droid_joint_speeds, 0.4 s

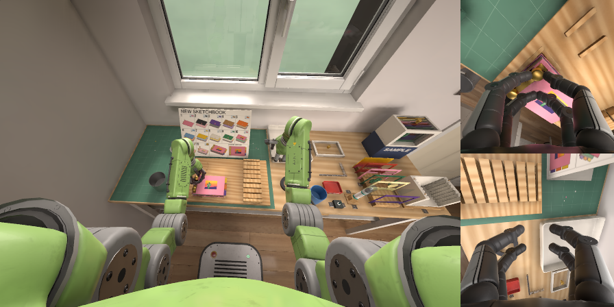R joints 4 -5 55 65 140 125 134, 573 -215 189, 25 4 -97, 97 -1 25, 39, tips 19 -28 147, 18 28 147, -18 28 147, -18 -28 147. L joints 3 0 25 79 131 141 -101, 466 195 70, -9 -10 -99, 71 -71 1, 16, tips 19 16 146, 18 -16 146, -18 -6 143, -18 5 143. Torso joints 778. Base. Head 2 55. Camera 105 3 834, 58 2 -82, 4 -100 0

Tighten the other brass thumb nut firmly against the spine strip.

[0.00, 0.00, 0.00, 0.00, 0.00, 0.00, 0.00, 0.69, 0.000, 0.000, 0.000, 0.000, 0.000, 0.000, 0.000, 0.000, 0.000, 0.000, 0.000, 0.000, -0.03, -0.07, 0.19, -0.17, -0.14, 0.05, -0.95, 0.99, 0.000, 0.000, 0.000, 0.000, 0.000, 0.000, 0.000, 0.000, 0.000, 0.000, 0.000, 0.000, 0.000, 0.000, 0.000, 0.000, 0.00, 0.00]
